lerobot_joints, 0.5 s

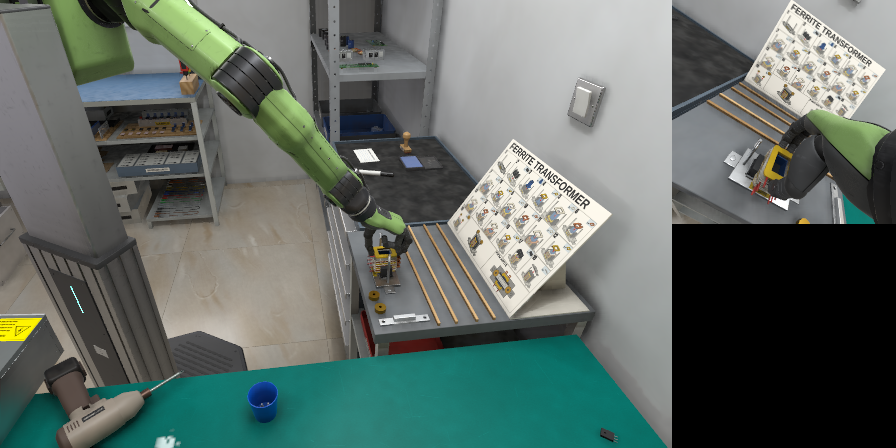R joints -49 65 70 -14 113, 187 -668 922, 6 1 -100, 52 -85 2, 47, tips 15 14 124, 23 77 126, 7 77 125, -10 37 62. Torso joints 917. Base. Camera -598 -900 1519, 76 35 -54, 41 -91 -1
{"j1.pos": -49.3, "j2.pos": 64.8, "j3.pos": 70.4, "j4.pos": -14.3, "j5.pos": 113.2, "grip.pos": 49, "thumb_x.pos": 15.0, "thumb_y.pos": 14.3, "thumb_z.pos": 124.3, "index_x.pos": 23.5, "index_y.pos": 76.6, "index_z.pos": 125.5, "middle_x.pos": 6.6, "middle_y.pos": 76.8, "middle_z.pos": 125.4, "ring_x.pos": -9.8, "ring_y.pos": 37.3, "ring_z.pos": 62.0, "t1.pos": 916.9, "forward.pos": 0.0, "left.pos": 0.0, "turn_left.pos": 0.0}

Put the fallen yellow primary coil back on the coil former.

{"j1.pos": -47.7, "j2.pos": 63.5, "j3.pos": 69.4, "j4.pos": -13.8, "j5.pos": 111.6, "grip.pos": 34, "thumb_x.pos": 15.9, "thumb_y.pos": 27.1, "thumb_z.pos": 122.6, "index_x.pos": 23.5, "index_y.pos": 70.5, "index_z.pos": 125.2, "middle_x.pos": 6.3, "middle_y.pos": 70.5, "middle_z.pos": 124.2, "ring_x.pos": -9.9, "ring_y.pos": 37.3, "ring_z.pos": 62.1, "t1.pos": 916.9, "forward.pos": 0.0, "left.pos": 0.0, "turn_left.pos": 0.0}
